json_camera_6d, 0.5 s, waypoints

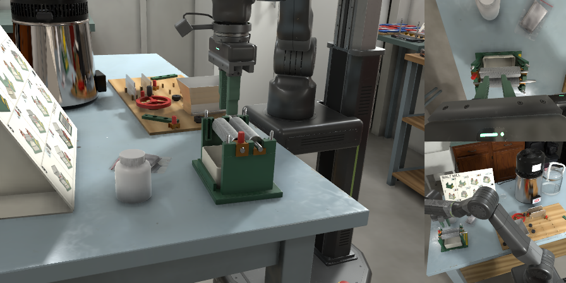R 30 -67 897, -3 93 36, -32 -35 88, 26. Base. Camera 1256, 3 -93 -36
{"arm": {"position": [0.030, -0.067, 0.897], "rotation": [-0.946, 0.093, -0.309, -0.322, -0.347, 0.881], "gripper": 0.026}, "base": [0.000, 0.000, 0.000]}

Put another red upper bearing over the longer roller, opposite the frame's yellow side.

{"arm": {"position": [-0.042, -0.117, 1.064], "rotation": [-0.868, 0.161, -0.470, -0.496, -0.329, 0.804], "gripper": 0.026}, "base": [0.000, 0.000, 0.000]}
